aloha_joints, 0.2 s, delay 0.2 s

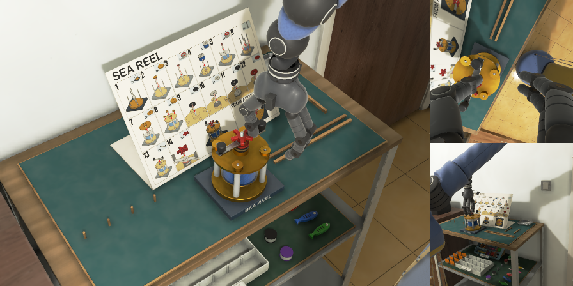R joints 129 28 -120 131 -60 19 -3, 558 -84 190, 1 1 -100, -97 -23 -1, 75, tips 0 -51 177, 15 47 178, -15 47 178. Torso joints 674. Base. Camera 54 594 1039, 49 -49 -72, -70 -72 1
[2.257, 0.487, -2.088, 2.294, -1.054, 0.334, -0.061, 0.49, 0.000, -0.051, 0.177, 0.015, 0.047, 0.178, -0.015, 0.047, 0.178, 0.674, 0.000, 0.000, 0.000]

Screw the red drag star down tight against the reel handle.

[2.250, 0.421, -2.067, 2.281, -1.034, 0.342, -0.147, 0.47, 0.000, -0.047, 0.176, 0.015, 0.046, 0.178, -0.015, 0.047, 0.178, 0.674, 0.000, 0.000, 0.000]
